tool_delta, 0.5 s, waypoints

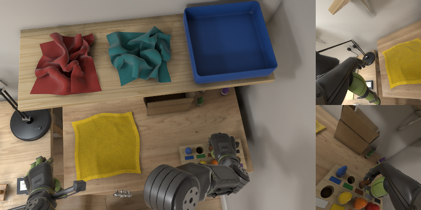R 211 976 172, 4 100 8, -4 -8 100, 9, tips 15 33 124, 24 58 126, 6 57 125, -10 43 56, -22 42 51. L -298 866 58, 0 100 0, 50 0 -86, 96, tips 15 12 123, 21 -106 124, 4 -106 125, -13 -107 122, -28 -104 102. Base. Camera 1044, 1 95 32, 100 -1 0

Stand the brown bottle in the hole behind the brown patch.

R500499500500500500523t500490500i500513500m500513500r500498505l500498505 L500500500500500500500
